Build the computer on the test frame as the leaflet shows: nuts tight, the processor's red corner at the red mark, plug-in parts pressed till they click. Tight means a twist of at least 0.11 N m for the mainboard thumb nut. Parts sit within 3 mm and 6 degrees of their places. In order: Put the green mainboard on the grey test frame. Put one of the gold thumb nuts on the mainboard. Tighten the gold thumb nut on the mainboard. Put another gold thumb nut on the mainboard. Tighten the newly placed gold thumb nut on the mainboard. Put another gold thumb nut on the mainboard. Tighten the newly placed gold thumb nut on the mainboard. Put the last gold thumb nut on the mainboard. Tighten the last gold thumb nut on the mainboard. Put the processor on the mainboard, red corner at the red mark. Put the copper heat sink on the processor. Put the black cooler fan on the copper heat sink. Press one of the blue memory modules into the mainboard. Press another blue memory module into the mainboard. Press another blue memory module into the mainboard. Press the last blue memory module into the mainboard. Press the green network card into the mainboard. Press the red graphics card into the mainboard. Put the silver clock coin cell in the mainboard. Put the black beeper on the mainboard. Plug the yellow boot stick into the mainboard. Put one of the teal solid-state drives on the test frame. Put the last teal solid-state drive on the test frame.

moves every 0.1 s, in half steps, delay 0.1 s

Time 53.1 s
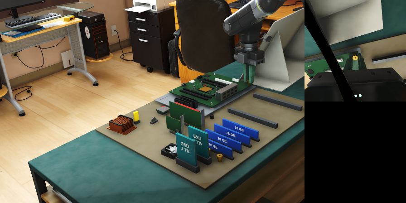C526 R577659607500600499547500412015e594543537

R498498498502558500500
R498498498502522500510
R498498498500502500506
R498498498500490500500
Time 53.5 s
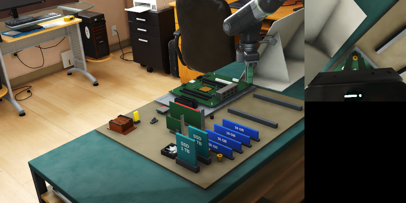C526 R577659607500600500504500400015e593543537

R500498498500456502500
R500498498500420502500
R500498498500404500500
R500498498500402500500
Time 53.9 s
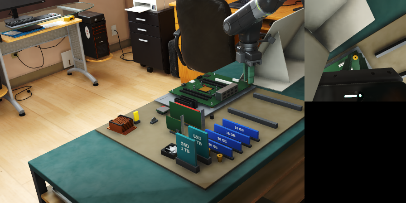C526 R577659607500600499535500406021e593543537

R500498498500402500500
R500498498500402500500
R501500496500402500500
R500500498500410500500
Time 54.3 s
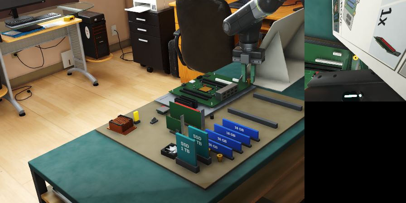C526 R577659607500600500590500456021e593543537

R500498498500446500500
R500498498500482500479
hold
R500498498500506500500
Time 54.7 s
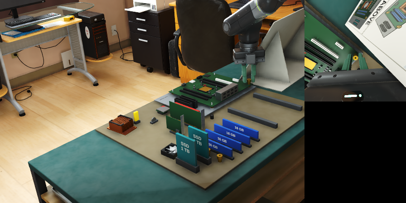C526 R577659607500600500600500497021e593543537

R500498498500540500500
R500498498502578500500
R500498498502596500500
R500498498500598500500
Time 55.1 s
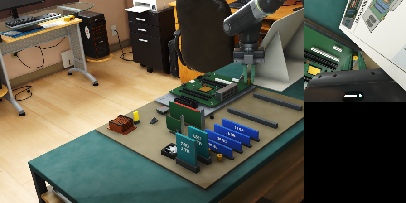C526 R577659607500600500595500468015e593543537

R498498498500598500500
R498498498500598500500
R498498498500598500500
R498498498500592500500
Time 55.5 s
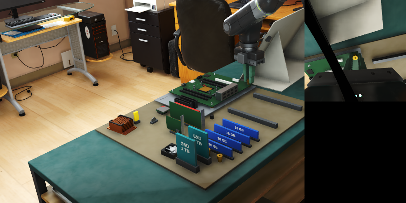C526 R577659607500600500547500412015e593543537

R498498498500558500500
R498498498500522500510
R498498498500504500506
R498498498500498500500
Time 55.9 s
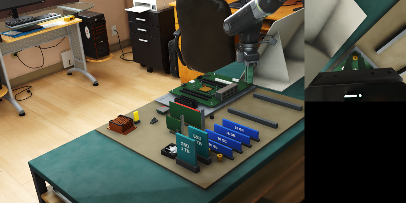C526 R577660607500600500504500400015e593543537

hold
hold
R500498498
hold
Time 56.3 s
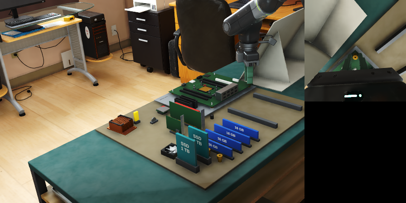C526 R577659607500600500504500400021e593543537

hold
hold
R500498498500458500500
R500498498500416500500
R501498496502402500500
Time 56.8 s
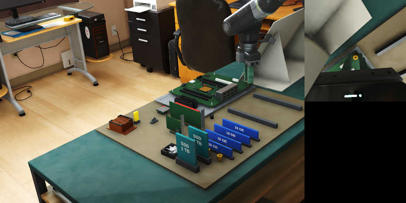C526 R577659607500600499526499404021e593543537

R501498496500402500500
R500498498500402500500
R500500500500402500500
R500498498500402500500
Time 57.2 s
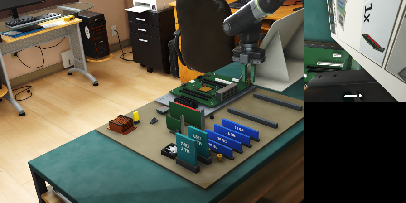C526 R577659607500600500585500448021e593543537

R500498498500410500500
R500498498500446500500
R500498498500482500479
hold
